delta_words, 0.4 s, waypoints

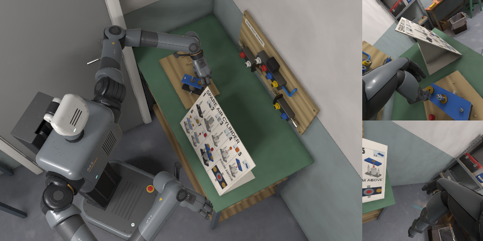R 3 1449 291, 0 100 0, 91 0 -41, 96, tips 17 -13 122, 29 106 124, 6 107 125, -18 107 121. L 37 1606 929, 1 100 0, -53 1 85, 36, tips 17 -21 123, 26 -73 125, 6 -73 124, -13 -40 67. Camera 1745, -3 91 40, 100 4 0

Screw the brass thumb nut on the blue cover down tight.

R near 1 L left 5 up 12 away 8 ccw 4 close 1t500500500i500500500m500500500r500500500
